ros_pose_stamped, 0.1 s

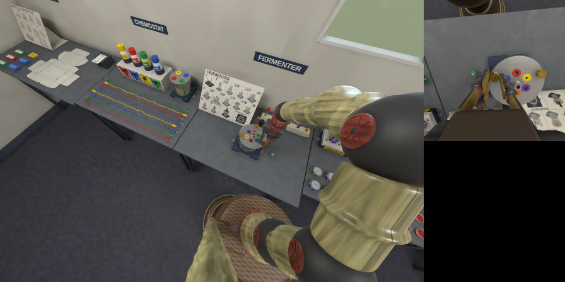R 477 86 979, 0 0 -100, 8 100 0, 24. Base. Camera 33 217 1722, 40 17 -90, 40 -92 0
pose: {position: {x: 0.4766, y: 0.0864, z: 0.9788}, orientation: {x: -0.038, y: -0.999, z: 0.001, w: 0.001}}
gripper: {position: 0.0239}
base: {forward: 0.0000, left: 0.0000, turn_left: 0.000}

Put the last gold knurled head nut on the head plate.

pose: {position: {x: 0.4792, y: 0.0860, z: 0.9782}, orientation: {x: -0.038, y: -0.999, z: 0.001, w: 0.002}}
gripper: {position: 0.0145}
